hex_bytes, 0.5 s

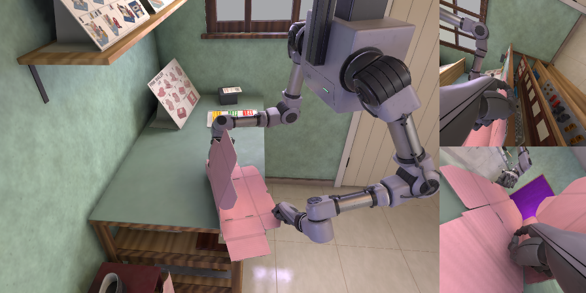R -50 859 974, -31 90 -32, 25 -24 -94, 0, tips 33 78 94, 27 117 118, 5 40 64, -11 38 58, -27 36 54. L 179 867 717, -59 78 20, 1 25 -97, 0, tips 33 -78 95, 27 -111 121, 5 -41 64, -11 -38 58, -27 -36 54. Base. Camera 1653, -2 58 81, 100 4 0

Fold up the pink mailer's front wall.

800800800800800800FFF8008008007F77DB8038008008008008008008008008004B373B70975594A7ADFEF800800800800800800800800800800800800800800800800800800
